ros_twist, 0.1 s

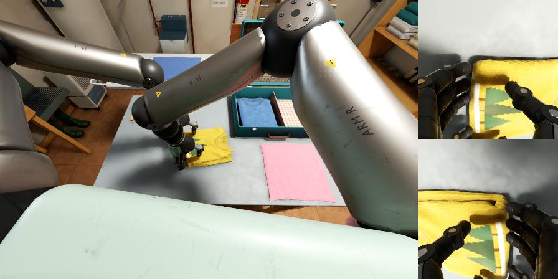R 357 122 44, 7 -19 -98, -34 92 -20, 44, tips 0 -32 145, 23 30 147, 0 31 147, -23 30 147. L 465 165 44, 6 -17 -98, 35 -92 18, 44, tips 0 31 145, 23 -30 147, 0 -30 147, -23 -30 147. Base. Head 8 58. Camera 123 13 577, 52 7 -85, 14 -99 0

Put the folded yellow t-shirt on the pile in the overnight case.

right_twist: {linear: {x: 0.002, y: 0.001, z: -0.044}, angular: {x: -0.04, y: -0.04, z: -0.01}}
right_gripper: {position: 0.044}
right_thumb: {thumb_x: 0.000, thumb_y: 0.000, thumb_z: 0.000}
right_index: {index_x: 0.000, index_y: 0.000, index_z: 0.000}
right_middle: {middle_x: 0.000, middle_y: 0.000, middle_z: 0.000}
right_ring: {ring_x: 0.000, ring_y: 0.000, ring_z: 0.000}
left_twist: {linear: {x: 0.001, y: -0.002, z: -0.047}, angular: {x: -0.05, y: -0.01, z: 0.00}}
left_gripper: {position: 0.044}
left_thumb: {thumb_x: 0.000, thumb_y: 0.000, thumb_z: 0.000}
left_index: {index_x: 0.000, index_y: 0.000, index_z: 0.000}
left_middle: {middle_x: 0.000, middle_y: 0.000, middle_z: 0.000}
left_ring: {ring_x: 0.000, ring_y: 0.000, ring_z: 0.000}
cmd_vel: {linear: {x: 0.000, y: 0.000}, angular: {z: 0.00}}
head: {pan: 0.00, tilt: 0.00}
